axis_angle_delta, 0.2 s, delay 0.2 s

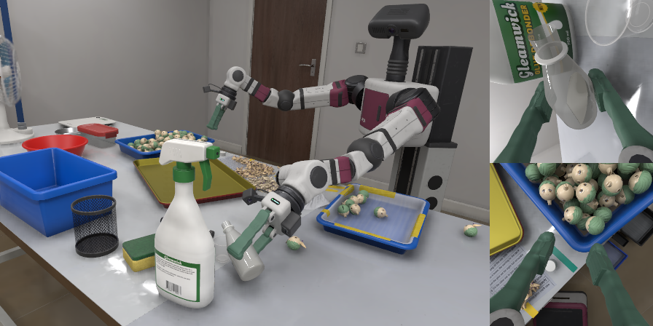R 661 -187 107, 41 9 -91, -28 -94 -22, 40. L 634 639 52, 69 51 -52, -23 -52 -82, 40. Camera 704 1179 402, -12 -94 -31, -99 11 5

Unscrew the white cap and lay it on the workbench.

right position: 0.0 0.0 0.0
left position: -0.1 0.1 -0.4; rotation: 0.92 0.39 0.03 14.6; gripper: 3.1
